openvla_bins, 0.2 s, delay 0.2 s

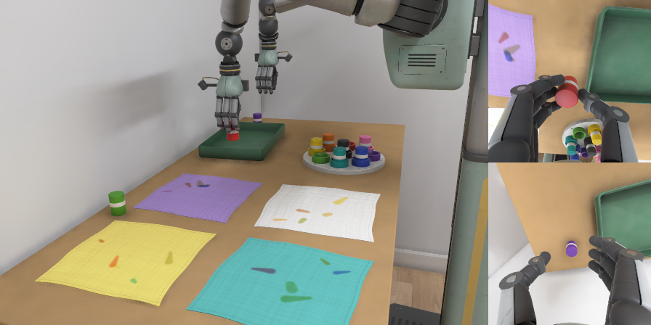R 100 -295 1709, 4 94 33, -44 31 -84, 61, tips 0 -40 145, 23 39 147, 0 38 147, -23 38 147. L -36 -113 1286, 3 95 32, 30 -32 90, 30, tips 0 21 144, 23 -16 145, 0 -27 147, -23 -17 145. Base. Camera 443, -4 -94 -33

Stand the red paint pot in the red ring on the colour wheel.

128 128 128 128 128 128 124 128 128 128 128 128 128 128 128 128 128 128 128 158 125 135 128 129 129 32 128 128 128 128 128 128 128 128 128 128 128 128 128 128 128
